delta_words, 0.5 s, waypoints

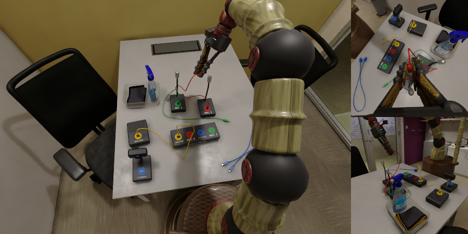R 116 550 583, -40 85 -34, -63 1 78, 12. Base. Head 3 58. Camera 854, 0 85 52, 100 0 0

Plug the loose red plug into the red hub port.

R right 13 down 39 near 82 tipnear 7 cw 31 tipleft 16 close 11 B500500500 E499500
